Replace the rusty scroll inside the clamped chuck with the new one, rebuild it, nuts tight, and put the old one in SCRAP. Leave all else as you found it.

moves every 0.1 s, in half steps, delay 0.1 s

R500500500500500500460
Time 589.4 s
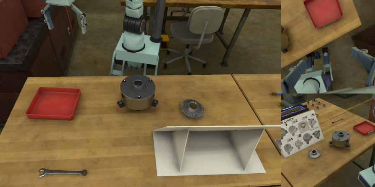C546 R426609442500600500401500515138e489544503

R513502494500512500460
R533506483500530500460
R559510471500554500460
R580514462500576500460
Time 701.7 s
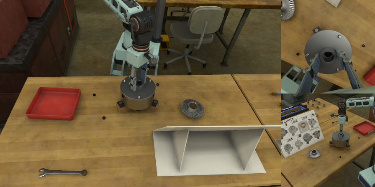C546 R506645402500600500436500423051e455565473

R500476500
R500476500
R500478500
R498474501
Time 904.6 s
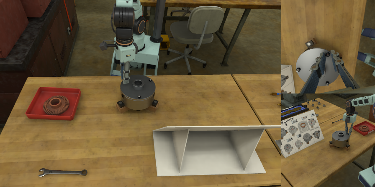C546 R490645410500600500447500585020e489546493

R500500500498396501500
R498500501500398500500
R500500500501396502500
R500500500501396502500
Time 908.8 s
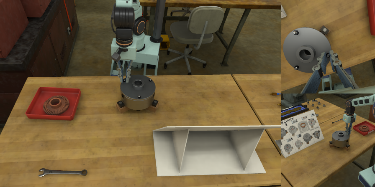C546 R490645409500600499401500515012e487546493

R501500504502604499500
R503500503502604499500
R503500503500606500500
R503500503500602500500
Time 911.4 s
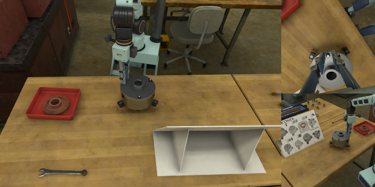C546 R490643410500600500531500595024e491546494

R484444453501426502500
R479460434501408502500
R474476423501402502500
R472490419501400502500
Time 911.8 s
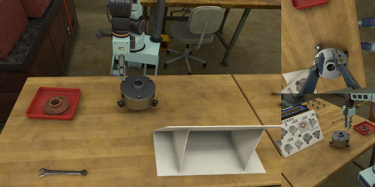C546 R486631399500600499473501596028e485549484

R472498417500400500500e450544422
R472504417500400500500
R470508415500400500500
R475514417498398501500
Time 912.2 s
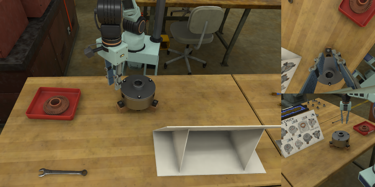C546 R481630383500600500420500560028e477557471

R474522420498400501500
R473530424498400501500
R475540424500398500500
R477550433500400500500
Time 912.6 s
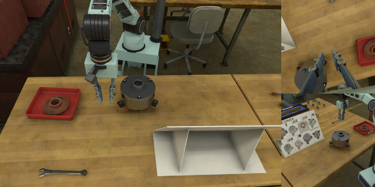C546 R475634366500600500401500488028e472572453

R481560440498398501500
R484570450498400501500
R489576459498400501500
R493582470498402501500
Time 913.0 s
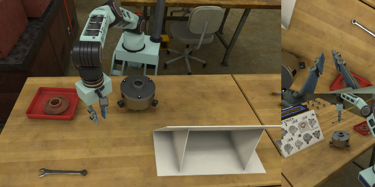C546 R470647353500600501436501423028e473590439

R493582480498410501500e478536490
R495570488498436501500e476524497
R498552494498462501500
R502526499498484501500
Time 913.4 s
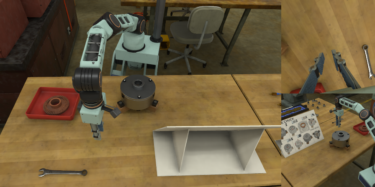C546 R469664348500600501494501400028e470599436

R500508500
R497500500499500498500
hold
hold
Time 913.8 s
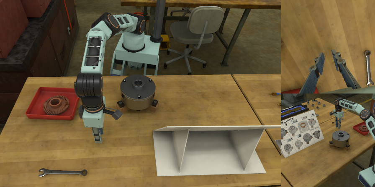C546 R469668348500600500501500400028e469599436

hold
B507496500
B519489500
B532481500
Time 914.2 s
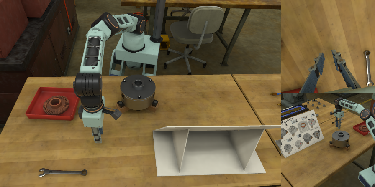C546 R468667348500600500501500400028e468599435

B541475500
B547471500
B550470500
B548472500
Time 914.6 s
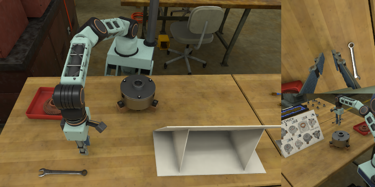C546 R456667333500600500501500400028e455599421

B541475500
B532480500
B520488500
B508496500
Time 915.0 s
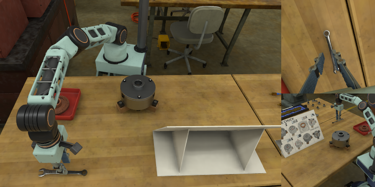C546 R441668315500600500501500400028e440599402

hold
hold
hold
hold
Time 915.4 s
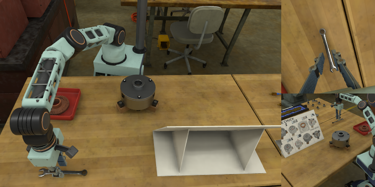C546 R441668314500600500501500400028e441599402

hold
R502512499
R504524499500502500500
R504528499
R502522499
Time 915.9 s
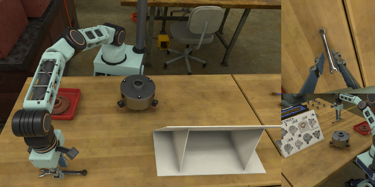C546 R441670314500600500500500400028e440600402

R500514500
hold
hold
R500504500500500500490
